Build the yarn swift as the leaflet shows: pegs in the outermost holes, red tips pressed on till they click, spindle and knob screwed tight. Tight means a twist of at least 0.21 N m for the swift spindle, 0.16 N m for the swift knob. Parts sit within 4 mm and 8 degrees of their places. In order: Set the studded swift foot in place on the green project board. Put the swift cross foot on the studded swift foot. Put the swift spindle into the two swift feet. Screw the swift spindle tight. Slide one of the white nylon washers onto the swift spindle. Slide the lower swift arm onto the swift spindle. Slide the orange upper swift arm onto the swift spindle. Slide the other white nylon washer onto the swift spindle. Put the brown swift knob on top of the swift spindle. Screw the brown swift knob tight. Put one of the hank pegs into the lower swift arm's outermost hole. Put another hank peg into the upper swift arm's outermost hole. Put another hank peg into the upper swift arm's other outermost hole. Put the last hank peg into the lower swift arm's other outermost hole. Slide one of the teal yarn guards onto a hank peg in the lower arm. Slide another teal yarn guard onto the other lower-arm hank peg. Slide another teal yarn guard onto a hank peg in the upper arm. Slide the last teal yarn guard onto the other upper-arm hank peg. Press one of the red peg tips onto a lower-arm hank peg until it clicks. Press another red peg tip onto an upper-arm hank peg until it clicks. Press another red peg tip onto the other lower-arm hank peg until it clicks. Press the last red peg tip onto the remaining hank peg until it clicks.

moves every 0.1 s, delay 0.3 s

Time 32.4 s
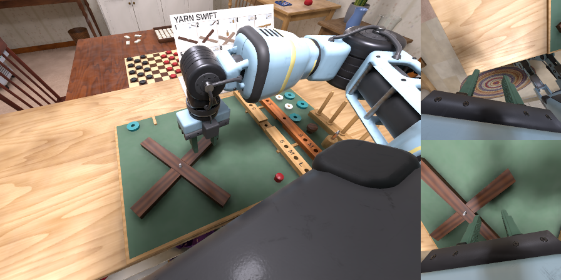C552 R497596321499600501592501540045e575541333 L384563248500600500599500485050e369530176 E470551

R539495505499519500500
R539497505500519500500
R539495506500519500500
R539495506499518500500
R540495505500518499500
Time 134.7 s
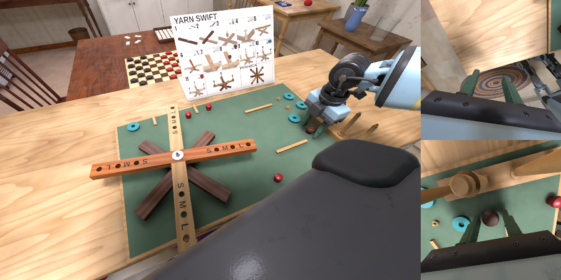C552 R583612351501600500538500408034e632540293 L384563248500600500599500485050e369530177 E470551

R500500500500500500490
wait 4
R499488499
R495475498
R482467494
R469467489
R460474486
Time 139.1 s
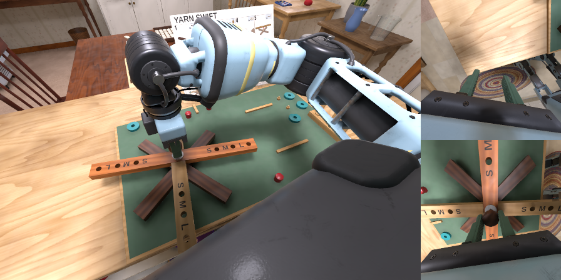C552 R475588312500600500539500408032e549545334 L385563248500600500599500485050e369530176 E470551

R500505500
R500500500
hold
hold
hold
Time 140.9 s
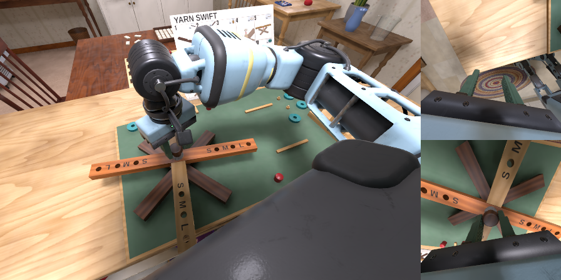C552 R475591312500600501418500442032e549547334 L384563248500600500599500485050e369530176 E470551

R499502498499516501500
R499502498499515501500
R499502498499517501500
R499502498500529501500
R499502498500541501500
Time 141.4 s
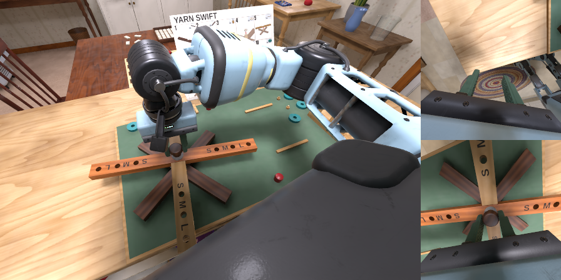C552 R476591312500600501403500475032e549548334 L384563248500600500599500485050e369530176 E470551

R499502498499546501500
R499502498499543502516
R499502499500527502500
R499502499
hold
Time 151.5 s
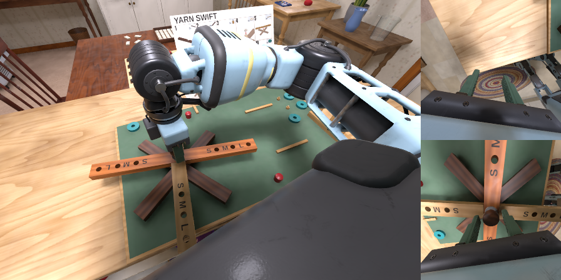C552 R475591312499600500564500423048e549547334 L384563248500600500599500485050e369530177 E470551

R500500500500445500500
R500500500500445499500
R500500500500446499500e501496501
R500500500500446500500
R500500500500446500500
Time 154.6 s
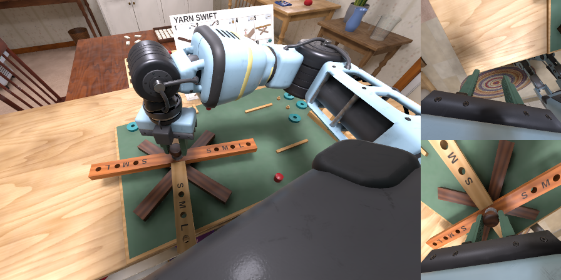C552 R476591312501600500595500470032e549547334 L384563248500600500599500485050e369530177 E470551

R498503499500555502500
R498503499500555501500
R498503500500554501500
R498503500500554501500
R498503500501554501500
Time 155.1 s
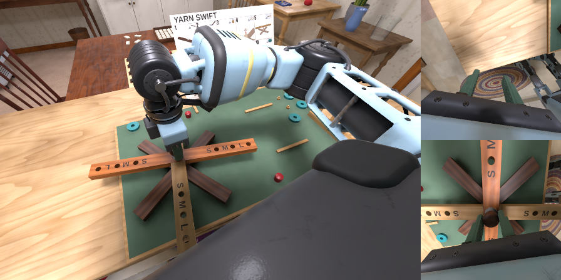C552 R476591312500600500523500403032e549548334 L384562248500600500599500485050e368530177 E470551

R498503500501554501500e500501500
R498503500500555501500
R498503500500555501500
R499503500500554501500
R499503501500554501500
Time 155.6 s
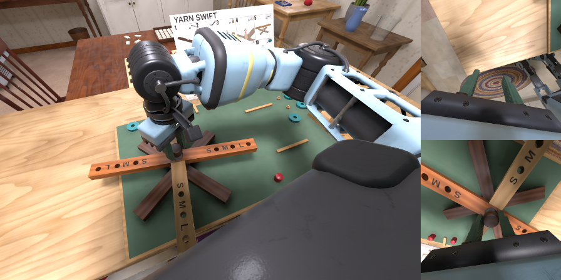C552 R476591312500600500428500430032e549548334 L384562248500600500599500485050e369530177 E470551

R499503501500555501500
R499503501500555501500e501501500
R499503501500551501516
R499503501500532501500
hold
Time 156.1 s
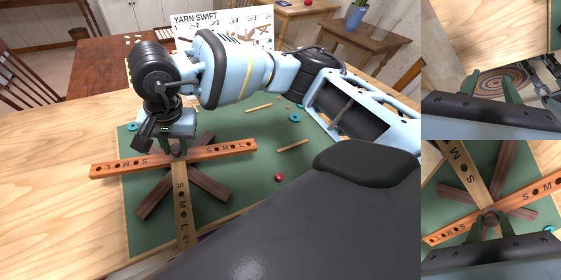C552 R476591312500600501403500525032e549550334 L385562248500600500599500485050e369530177 E470551

R500500500
hold
hold
hold
R500500500500477500500
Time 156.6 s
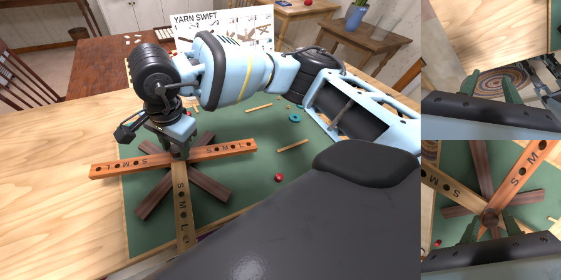C552 R475592312500600500414500551048e549550334 L385562248500600500599500485050e369530177 E470551

R500499500500455500500
R500499500500447499500
R500499500500446499500
R500499500500445500500
R500499500500445500500
R500499500500446499500
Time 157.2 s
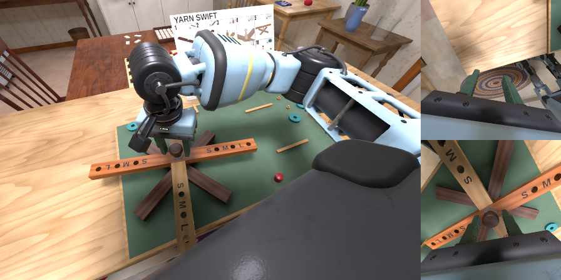C552 R475591312500600500401500490048e549550334 L385562248500600500599500485050e369530176 E470551

R500500500500446499500e499496500
R500500500500445500500
R500500500500446500500
R500500500500446500500
R500500500500445500500
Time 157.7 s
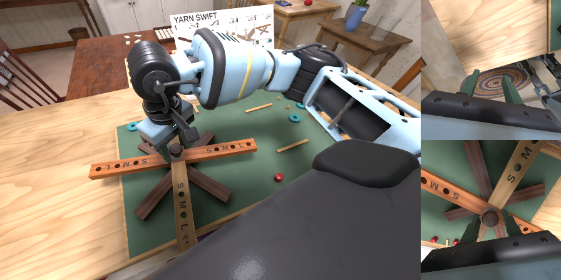C552 R475591312500600500458500409048e549549334 L385563248500600500599500485050e369530177 E470551

R500500500500445500500e502494501
R500500500500446499500
R500500500500446499500
R500500500500446500500
R500500500500446500500
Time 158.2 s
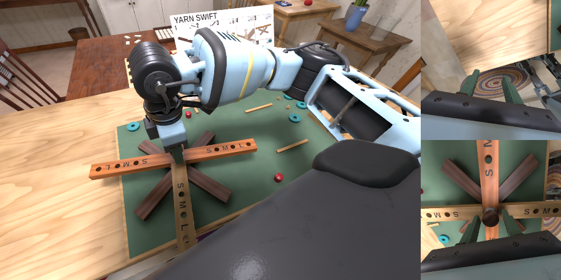C552 R475591312499600500556500417048e549547334 L385563248500600500599500485050e369530176 E470551

R500500500500445500500
R500500500500445499500
R500500500500446499500
R500500500500446500500
R500500500500446500500
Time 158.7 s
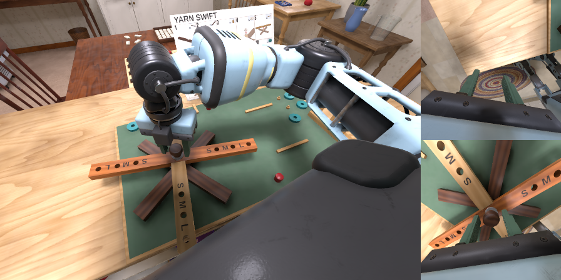C552 R475591312499600500600501506048e549547334 L385562248500600500599500485050e369530176 E470551

R500500500500446500500e500495500
R500500500500445499500
R500500500501445500500
R500501500500450500500
R500500500500469500500
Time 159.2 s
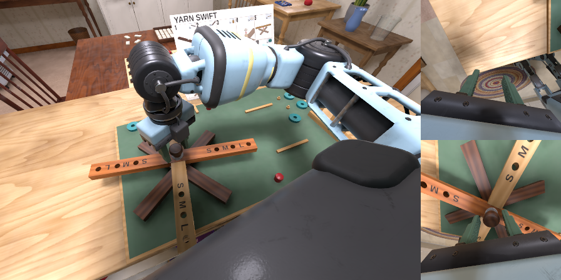C552 R475591312500600500547500588048e549546334 L385563248500600500599500485050e369530177 E470551

R500500500500489500500
hold
R500500500500500500460
R500500500500500500460
R500500500500500500460
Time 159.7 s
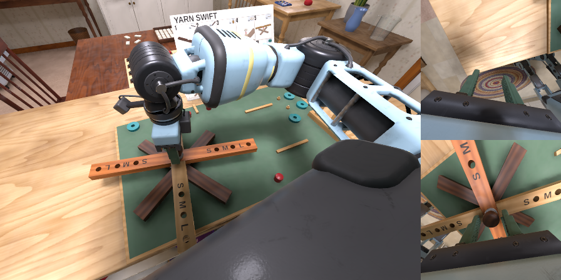C552 R475591312499600500489500599048e550546334 L385563248500600500599500485050e369530176 E470551

R500500500500500500490
R500500500500500500490
R500500500500500500490
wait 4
R500500500500523500500
R500501500500546500500
R500501500500554500500
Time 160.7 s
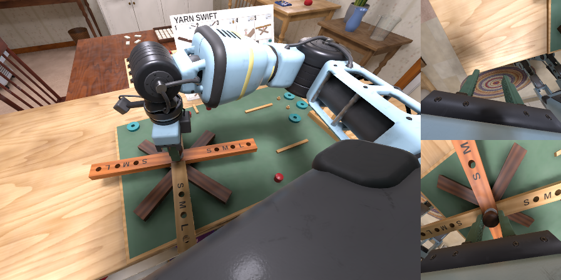C552 R475591312499600500489500599032e550546334 L384563248500600500599500485050e369530176 E470551

R500502500500552500500
R500502499500539500500e500499500
R500502499500526500500
R500502499500519500500
R500502499500518500500
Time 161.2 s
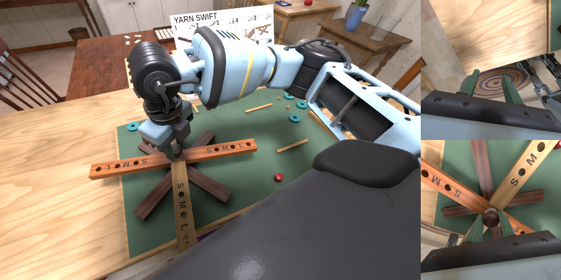C552 R475591312500600500564500576032e549546334 L384563248500600500599500485050e369530177 E470551

R500502499500518501500
R500503499500520501500
R499503499500533500500
R499503499499547500500
R499503499499553501500
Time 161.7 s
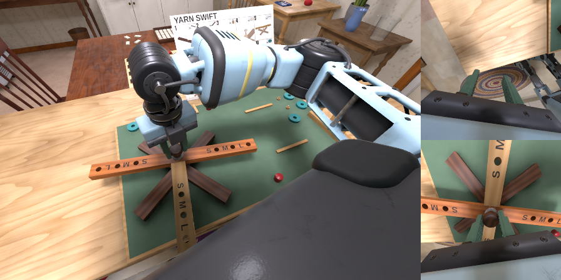C552 R475591312500600501588500547032e549547334 L384563248500600500599500485050e369530176 E470551

R499503499500554501500
R499503499500554501500e500501500
R499503499500554502500
R499503499500555502500
R499503499500555501500
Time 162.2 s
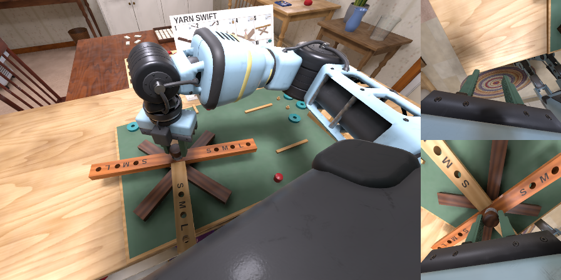C552 R476591312501600501592500460032e549548334 L384563248500600500599500485050e369530177 E470551

R498503499500554501500
R498503500500552501500
R498503500500539501500e500500500
R498503500501526501500
R498503500501519501500
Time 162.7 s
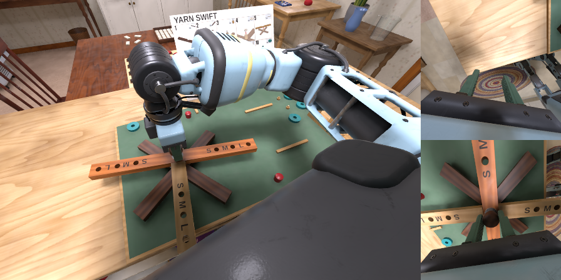C552 R476591312500600500513500401032e549549334 L384563248500600500599500485050e368530177 E470551

R498503500500518501500
R499503500500518500500
R499503500500520500500
R498503500500533501500
R498503500500547501500
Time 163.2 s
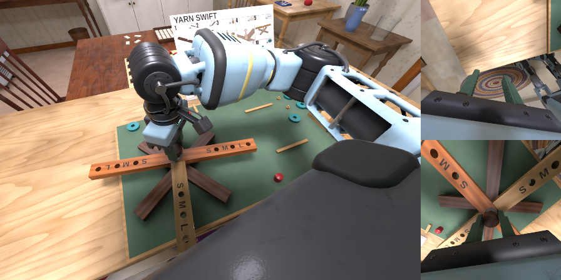C552 R476591312500600500467500406032e549549334 L384562248500600500599500485050e368530177 E470551

R499503500500553501500
R499503500500552501500
R499503500500539501500
R499503501500526501500
R499503501499519501500e501499500
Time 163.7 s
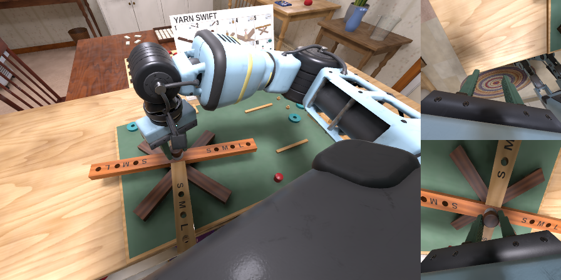C552 R476591312500600500411500455032e549550334 L384563248500600500599500485050e369530177 E470551

R499503501500518501500
R499503501500518501500e502494501
R499503501500521501500e502490501
R499503501500533501500
R499503501500543501516
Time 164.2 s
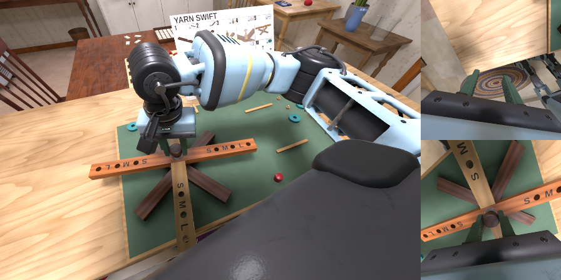C552 R475592312500600500400500500032e549549334 L384563248500600500599500485050e369530177 E470551

R499503501500530501500
R500501500500511501500
hold
R500500500500500500500
R500500500
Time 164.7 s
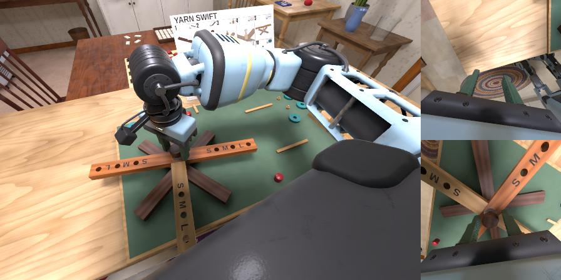C552 R475592312500600500414500551048e549548334 L385563248500600500599500485050e369530176 E470551

hold
hold
hold
R500500500500477500500
R500499500500454500500e499495500
R500499500500446499500
